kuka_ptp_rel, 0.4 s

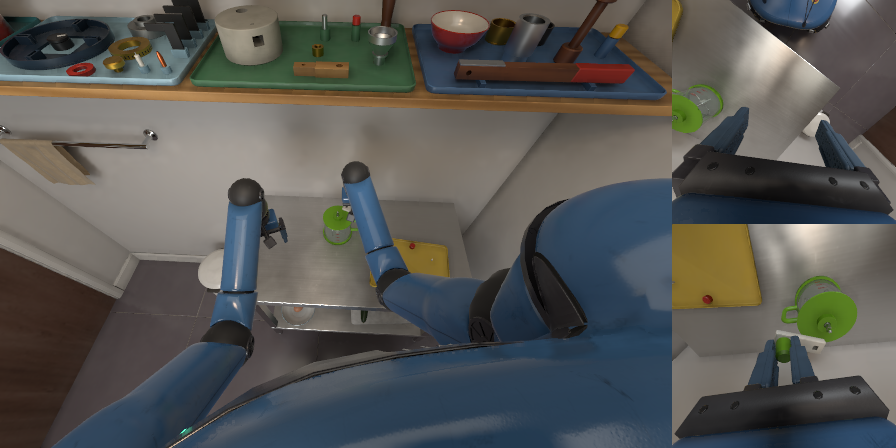R joints 4 19 87 -10 -96 17, 585 -293 218, 16 -19 -97, 40 91 -11, 21. L joints -22 24 90 0 -114 22, 531 32 268, 0 0 -100, 0 100 0, 94. Torso joints 845. Base. Camera 96 -25 958, 51 -19 -84, -35 -94 0

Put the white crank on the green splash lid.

R: PTP_REL {A1 -3.98, A2 2.16, A3 -6.68, A4 -2.01, A5 3.23, A6 8.61}
R: GRIP(0.4)
L: PTP_REL {A1 -0.05, A2 -0.03, A3 0.08, A4 -0.02, A5 -0.04, A6 0.04}
